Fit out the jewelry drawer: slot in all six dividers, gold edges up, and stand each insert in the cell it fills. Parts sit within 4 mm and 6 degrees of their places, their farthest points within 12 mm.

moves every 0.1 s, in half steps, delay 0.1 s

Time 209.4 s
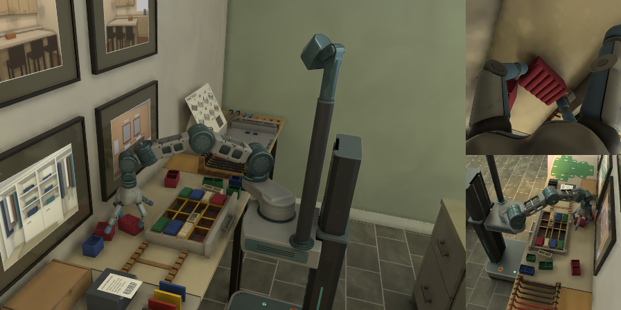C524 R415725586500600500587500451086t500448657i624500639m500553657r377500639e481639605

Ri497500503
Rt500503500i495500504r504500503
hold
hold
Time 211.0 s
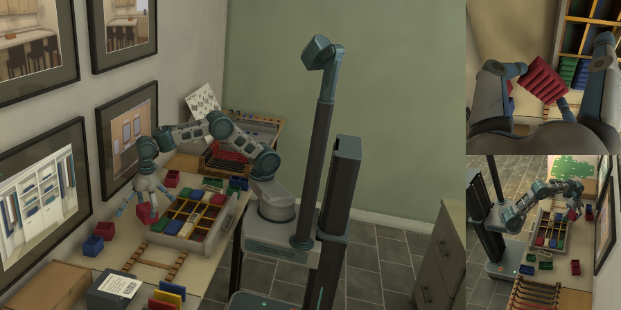C524 R435707581499600500556500417086t500448657i615500646m500553658r385500645e501623607

R609500474500538498500
R609500474500540498500
R607498474500540498500e578472500
R601498475500538498500e570472500
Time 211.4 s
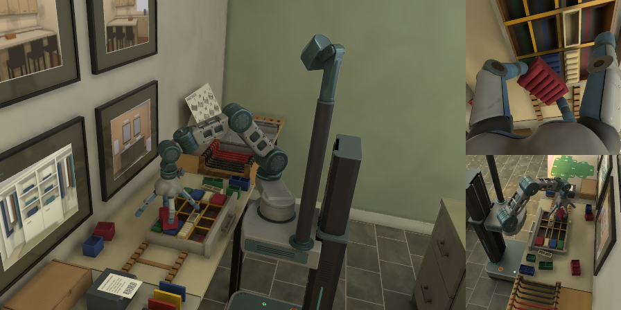C524 R458707576499600500530500405086t500448657i615500646m500553658r385500645e517615607

R591500477500538498500e554468503
R577500480500538498500e538468506
R561500485500538498500e526472509
R549498487500538498500e516478507
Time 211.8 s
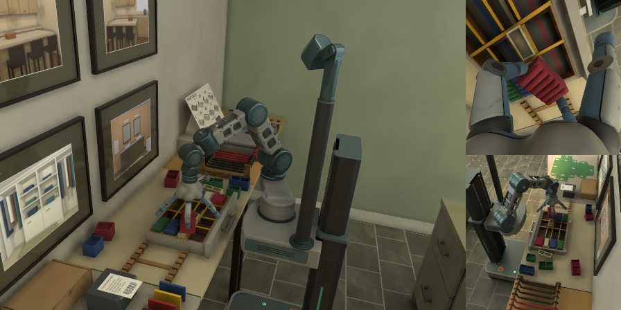C524 R477707571499600500502500400086t500448657i615500646m500553658r385500645e530609607

R536502490500532498500e506484506
R524506493498526498500e500488504
R512514497500516498500e494494500
R504518500500508500500e490500497
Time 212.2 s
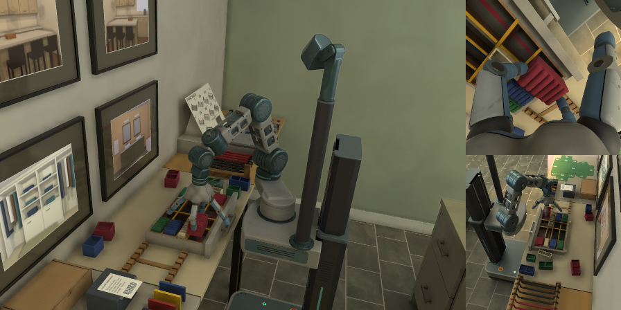C524 R485708569500600500478500402086t500448657i615500646m500553658r385500645e532605609

R500516500
R500510500
hold
hold
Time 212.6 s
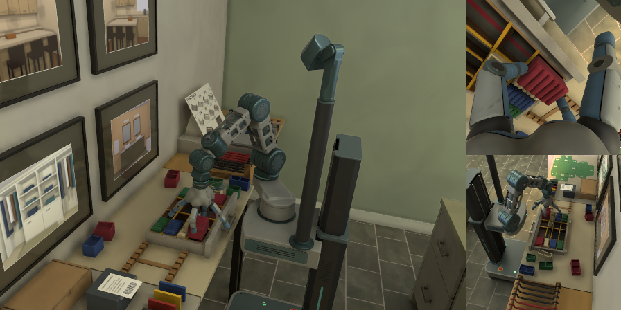C524 R486711569500600500475500403086t500448657i615500646m500553658r385500645e531605608

hold
R500502500498500498500
R500508502496500498500
R498520502
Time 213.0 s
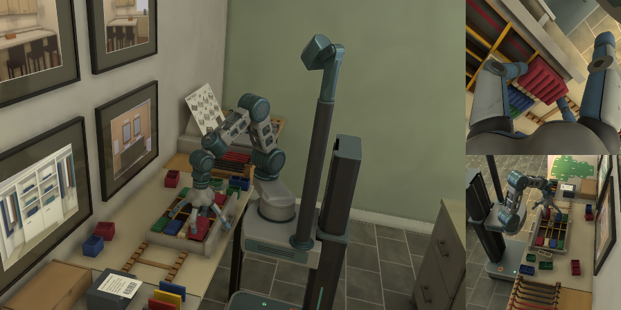C524 R486712569500600500475500403086t500448657i615500646m500553658r385500645e530605608

R500530502
R500536500
R500536500
R500526502
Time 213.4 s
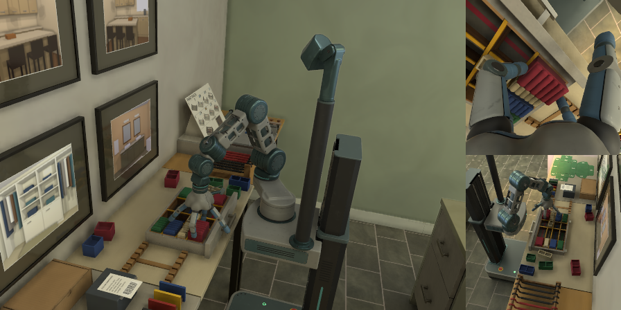C524 R486717569501600498475499403086t500448657i615500646m500553658r385500645e528607606

R500514500
hold
hold
hold
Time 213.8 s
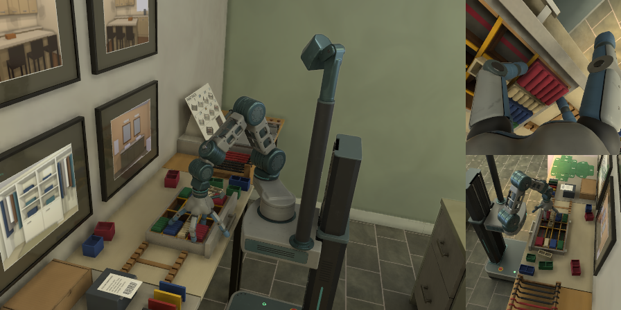C524 R486721569500600499475499403086t500448657i615500646m500553658r384500645e527608605

Rt500501500m500498500
R500498500t500499500m500499500r499500500
Rt500498500m500502500r499500500
R500498500t500496500m500504500r501500500
